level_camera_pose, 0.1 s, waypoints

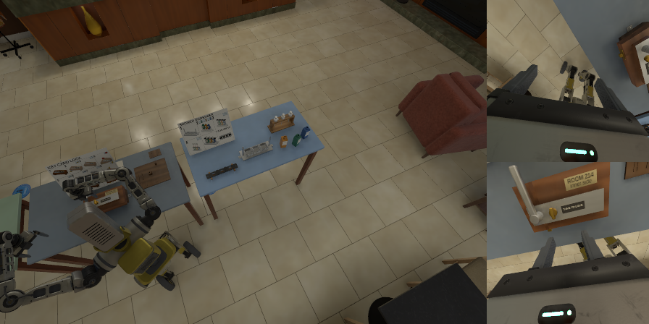R -1017 1390 501, -1 100 0, 92 1 40, 50. L -1166 1307 192, 0 100 0, 44 0 90, 110. Base. Camera 1642, -1 87 48, 100 1 0
R246848375499600500592501540050 L208827298500600500544500590110 B500500500

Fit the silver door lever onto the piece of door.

R248846375500600500592500539051 L208827298500600500545500589110
